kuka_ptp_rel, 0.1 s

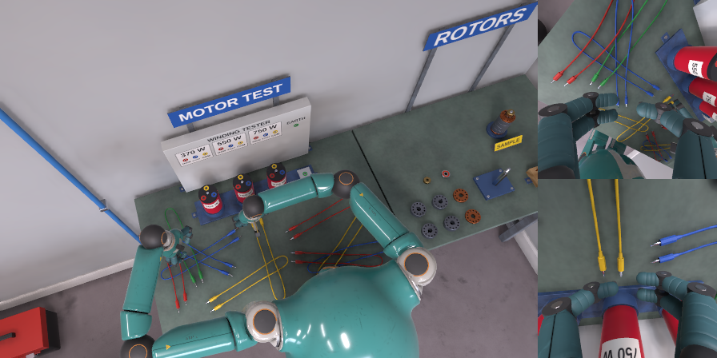R joints 115 14 -77 79 77 -82 -1, 473 170 63, 20 9 -98, -4 100 8, 22, tips 0 -20 129, 12 19 130, -12 19 130. L joints 128 118 -94 117 -67 83 -20, 401 402 195, 11 -19 -98, 70 -69 21, 22, tips 0 20 130, 12 -19 130, -12 -19 130. Torso joints 394. Base. Camera -84 195 1548, 42 -9 -90, -31 -95 -5

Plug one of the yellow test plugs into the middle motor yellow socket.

R: GRIP(21.8)
L: GRIP(22.8)
SET_base({forward 2.7, left -2.5, turn_left -0.10})
